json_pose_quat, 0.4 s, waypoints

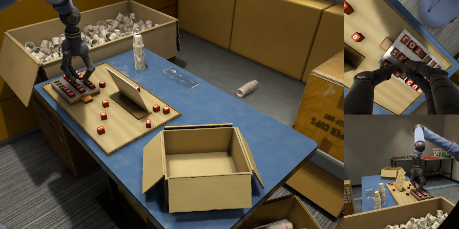R 575 -554 840, -2 5 -100, 6 100 5, 24, tips 0 -24 177, 15 23 178, -15 22 178. Base. Camera -432 -1117 1492, 77 13 -62, 16 -99 0
{"arm": {"position": [0.575, -0.554, 0.840], "rotation": [0.009, -0.029, -0.999, -0.026], "gripper": 0.024, "thumb": [0.000, -0.024, 0.177], "index": [0.015, 0.023, 0.178], "middle": [-0.015, 0.022, 0.178]}, "base": [0.000, 0.000, 0.000]}

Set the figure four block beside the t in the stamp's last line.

{"arm": {"position": [0.626, -0.611, 0.828], "rotation": [0.002, -0.242, -0.970, -0.017]}}
